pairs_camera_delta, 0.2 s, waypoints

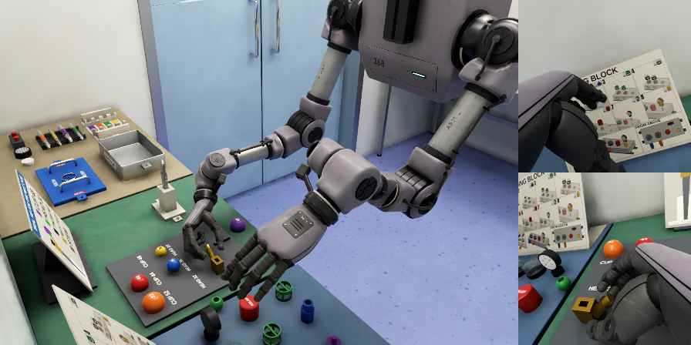R -124 199 1171, 49 84 -24, -80 32 -51, 38, tips 15 20 124, 23 73 126, 5 74 125, -11 40 66, -27 38 59. L -4 164 769, -38 78 49, 69 -11 72, 96, tips 15 12 123, 26 -105 124, 5 -106 125, -16 -106 122, -40 -102 103. Base. Camera 819, -1 -86 -51

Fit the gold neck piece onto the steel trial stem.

R: position x=+1 y=+1 z=-1 rotation rx=+0.0 ry=-0.1 rz=+0.2 grip=+1 thumb thumb_x=+0 thumb_y=+0 thumb_z=+0 index index_x=+0 index_y=+0 index_z=+0 middle middle_x=+0 middle_y=+0 middle_z=+0 ring ring_x=+0 ring_y=+0 ring_z=-1 little little_x=+0 little_y=+0 little_z=-1 | L: position x=+0 y=+0 z=+0 | base forward=+0 left=+0 turn_left=-0.1
